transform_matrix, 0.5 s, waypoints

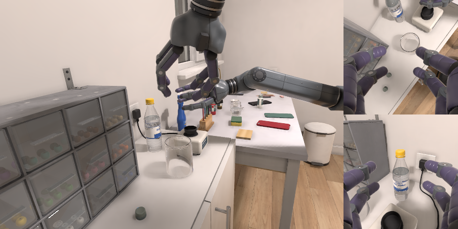R 711 -132 205, 83 54 -14, 54 -84 0, 88, tips 22 -53 176, 22 53 176, -22 54 176, -22 -54 176. L 607 105 298, 43 -26 -86, -80 -55 -24, 53, tips 22 36 176, 22 -36 176, -22 -35 176, -22 35 176. Camera 408 547 390, 44 -84 -32, -89 -44 -7
right matrix: 0.119 0.544 0.831 0.711 0.077 -0.839 0.538 -0.132 0.990 -0.001 -0.142 0.205; gripper: 0.088; thumb: 0.022 -0.053 0.176; index: 0.022 0.053 0.176; middle: -0.022 0.054 0.176; ring: -0.022 -0.054 0.176
left matrix: 0.414 -0.801 0.432 0.607 -0.795 -0.549 -0.257 0.105 0.443 -0.238 -0.864 0.298; gripper: 0.053; thumb: 0.022 0.036 0.176; index: 0.022 -0.036 0.176; middle: -0.022 -0.035 0.176; ring: -0.022 0.035 0.176

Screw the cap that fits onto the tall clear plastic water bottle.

right matrix: 0.118 0.549 0.828 0.712 0.079 -0.836 0.543 -0.132 0.990 0.002 -0.142 0.204; gripper: 0.087; thumb: 0.022 -0.054 0.176; index: 0.022 0.053 0.175; middle: -0.022 0.053 0.176
left matrix: 0.414 -0.804 0.426 0.607 -0.797 -0.547 -0.257 0.105 0.440 -0.233 -0.868 0.298; gripper: 0.052; middle: -0.022 -0.036 0.176
